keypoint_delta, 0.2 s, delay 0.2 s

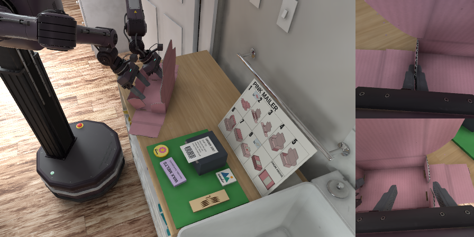R -140 793 884, 62 77 -11, -17 0 -99, 73. L -61 863 1048, 58 80 -11, -19 0 -98, 2. Base. Camera 885, 0 74 67, 100 0 0

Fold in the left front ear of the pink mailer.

R471563471554436491554436491 L501509499497504505495504496 B500500500
